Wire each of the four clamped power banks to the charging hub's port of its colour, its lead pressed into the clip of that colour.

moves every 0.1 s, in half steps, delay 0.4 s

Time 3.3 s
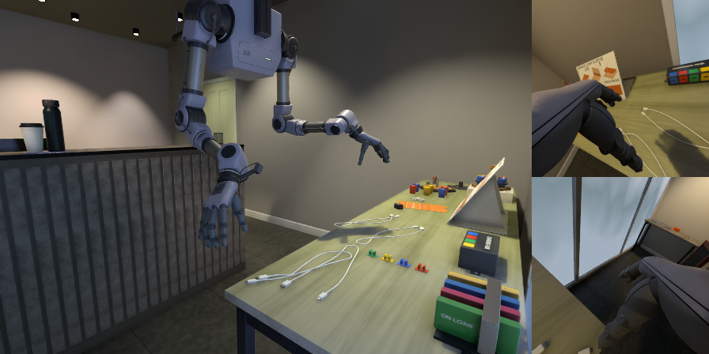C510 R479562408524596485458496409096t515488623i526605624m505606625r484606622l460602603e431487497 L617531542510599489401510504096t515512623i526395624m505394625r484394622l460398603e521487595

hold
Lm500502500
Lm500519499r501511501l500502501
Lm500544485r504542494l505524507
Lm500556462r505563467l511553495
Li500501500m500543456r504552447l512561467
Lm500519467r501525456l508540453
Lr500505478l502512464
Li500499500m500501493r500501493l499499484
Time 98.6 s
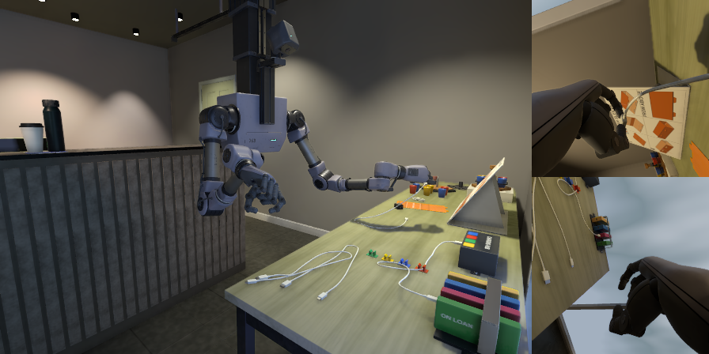C510 R498551416491573433593482467016t515525608i523568609m505544574r489540566l473538559e445569506 L684555551579532553440517578004t515468608i522443610m505455562r488457556l472460551e575561597

B503489501
B505480502
B507471504
B509463505
B511455506
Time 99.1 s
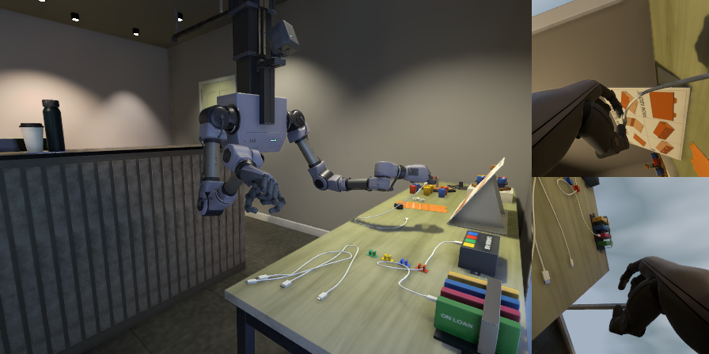C510 R498551416491573433593482468016t515525608i523568609m505544574r489540566l473538559e445569505 L684555551579532553441517579004t515468608i522443610m505455562r488456556l472459551e575561597

B512449506
B514444507
B515440508
B516437509
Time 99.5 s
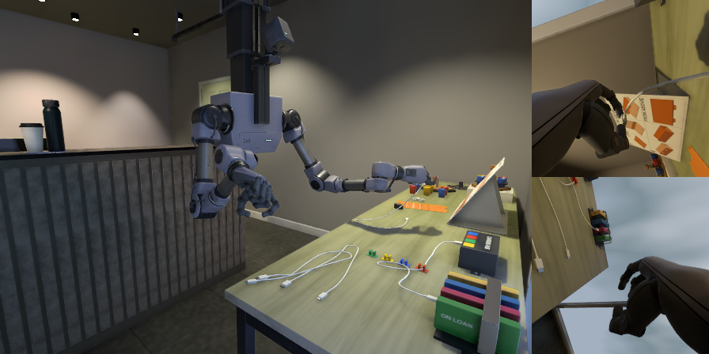C510 R492551407491573433593482468016t515525608i523568609m505544574r489540566l473538559e439569496 L678555543578532553440517578004t515468608i522443610m505455562r488456556l472459551e568561589

B516433509
B516433508
B517432508
B517433509
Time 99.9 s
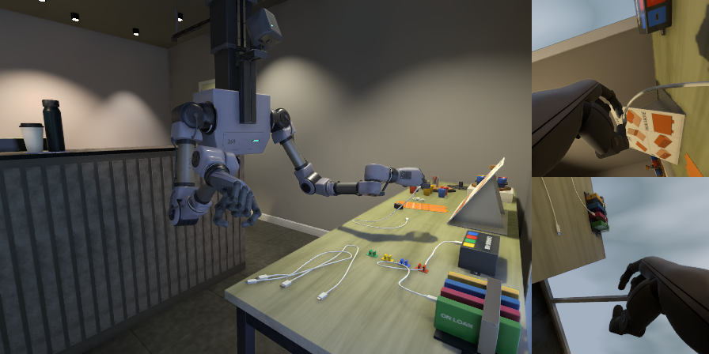C510 R481551387493573432594482470016t515525608i523568609m505544574r489540566l473538559e426569475 L663555527577532555438517577004t515468608i522443610m505455562r488456556l472459551e553561571

B516435509
B515438508
B514443507
B513447507
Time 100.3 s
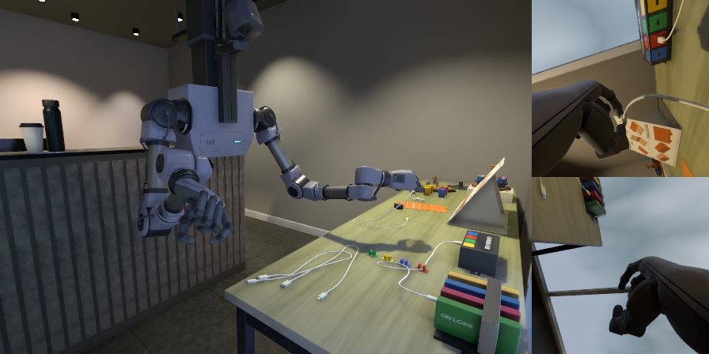C510 R468551363494573432595482473016t515525608i523568609m505544574r489540566l473538559e410569449 L646555508576532557436517575004t515468608i522443610m505455562r488456556l472459551e535561548

B511455506
B510462505
B508470504
B505478503
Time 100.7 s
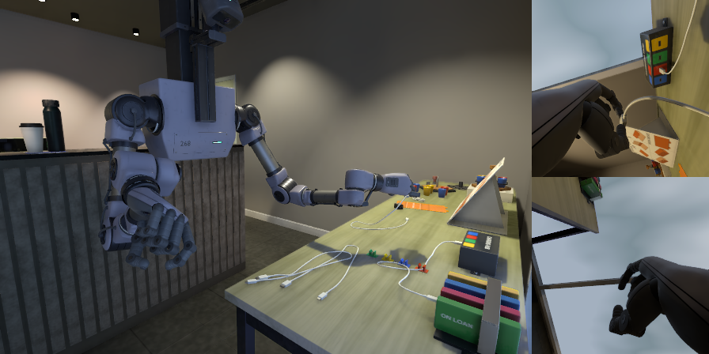C510 R456551340496573432595482475016t515525608i523568609m505544574r489540566l473538559e396569425 L631555489574532559434517573004t515468608i522443610m505455562r488456556l472459551e519561527

B503486502
hold
hold
hold
